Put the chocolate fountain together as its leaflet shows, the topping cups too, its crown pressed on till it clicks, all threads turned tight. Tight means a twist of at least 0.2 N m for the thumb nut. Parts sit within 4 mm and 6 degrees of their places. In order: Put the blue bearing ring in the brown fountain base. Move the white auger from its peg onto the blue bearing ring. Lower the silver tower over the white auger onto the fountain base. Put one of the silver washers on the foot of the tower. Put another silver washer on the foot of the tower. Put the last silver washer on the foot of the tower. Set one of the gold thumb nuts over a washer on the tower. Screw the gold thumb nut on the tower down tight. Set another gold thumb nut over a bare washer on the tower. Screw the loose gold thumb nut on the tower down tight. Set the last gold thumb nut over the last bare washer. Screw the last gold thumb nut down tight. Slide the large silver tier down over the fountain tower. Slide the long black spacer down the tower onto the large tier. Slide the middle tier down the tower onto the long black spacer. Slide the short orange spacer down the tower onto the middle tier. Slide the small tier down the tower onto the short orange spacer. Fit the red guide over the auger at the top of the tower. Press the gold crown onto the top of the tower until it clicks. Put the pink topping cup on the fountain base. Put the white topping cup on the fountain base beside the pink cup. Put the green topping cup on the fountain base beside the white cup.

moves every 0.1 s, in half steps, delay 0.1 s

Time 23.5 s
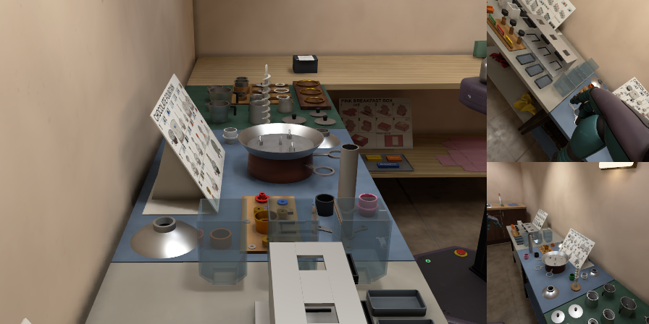C523 R634589495500600500406500467072t515488623i516605624m506544574r490540567l479539560e707515578

B525531481
B531537477
B535543474
B539548471
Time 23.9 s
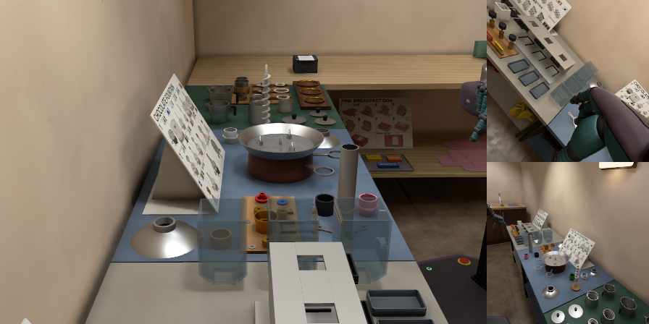C523 R621589484500600500404500472072t515488623i516605624m506544574r490540566l479539560e700515566

B542551468
B544554467
B546555466
B546555465
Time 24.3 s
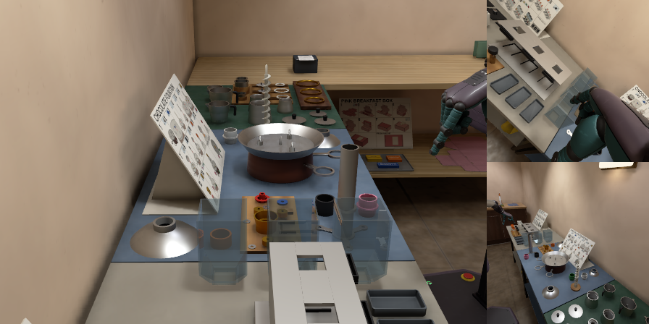C523 R597589467500600500402500481072t515488623i516605624m506544574r490540566l479539560e683515542

B545554466
B543552467
B540549470
B537545472
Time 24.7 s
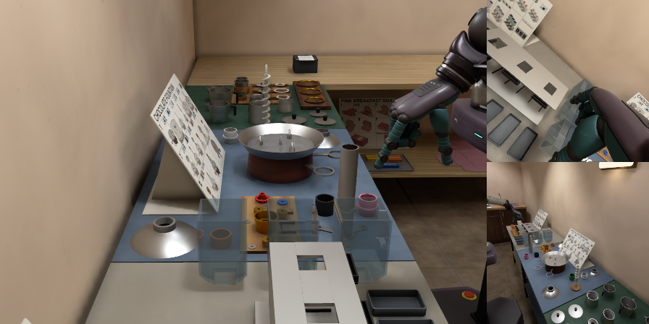C523 R566590451500600500400500492072t515488623i516605624m506544574r490540566l479539560e658515514

B532540476
B527534479
B521526483
B515519488
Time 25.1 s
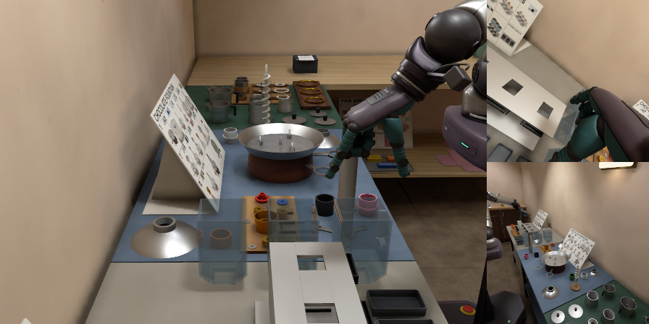C523 R550590443500600500400500497072t515488623i516605624m506544574r490540566l479539560e647515502

B509511493
hold
hold
hold
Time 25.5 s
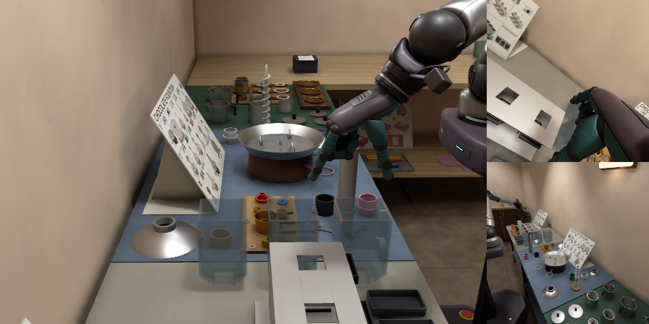C523 R545589441500600500400500499072t515488623i516605624m506544574r490540566l479539560e641515497

hold
hold
hold
hold
